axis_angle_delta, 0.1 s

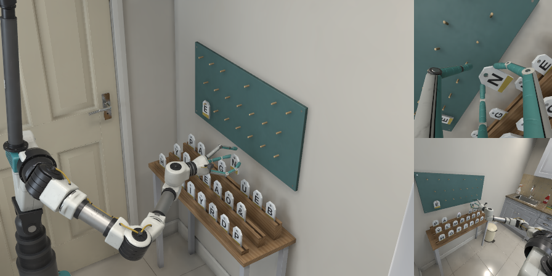R 839 -250 299, 100 4 -7, -7 0 -100, 60, tips 0 -36 199, 32 18 199, -32 17 200. Base. Camera -220 -1792 1536, 44 73 -52, 86 -51 1

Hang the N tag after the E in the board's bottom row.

position: 0.8 6.8 1.3; rotation: 0.08 -1.00 0.00 1.7; gripper: 4.5; thumb: 0.0 0.0 0.0; index: -1.0 -0.1 -0.2; middle: 1.1 -0.1 -0.2
base: 0.0 0.0 0.0
